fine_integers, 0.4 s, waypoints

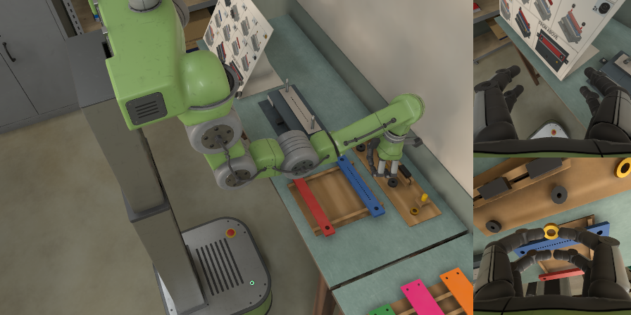R 551 -212 928, -12 4 -99, -30 -95 0, 17, tips 18 -17 131, 18 16 131, -18 9 127, -18 -9 127. L 254 306 956, 50 61 -61, 77 -64 0, 101, tips 18 59 146, 18 -58 147, -18 -58 146, -18 59 147. Base. Camera -43 -822 1999, 16 60 -78, 93 -36 -8
55057,-21195,92754,-30765,4732,2001,1719,1835,-1735,13059,1842,1584,13057,-1842,871,12701,-1842,-893,12716,25352,30596,95562,-22922,-10712,-11182,10107,1842,5869,14641,1842,-5838,14668,-1842,-5844,14637,-1842,5879,14712,0,0,0

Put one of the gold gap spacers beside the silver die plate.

51321,-11562,94818,-30731,4730,2163,210,1835,-1035,12659,1842,484,12457,-1842,568,12542,-1842,-590,12593,25368,30565,95565,-22924,-10712,-11192,10122,1842,5831,14611,1842,-5834,14638,-1842,-5849,14640,-1842,5874,14718,4,1,0
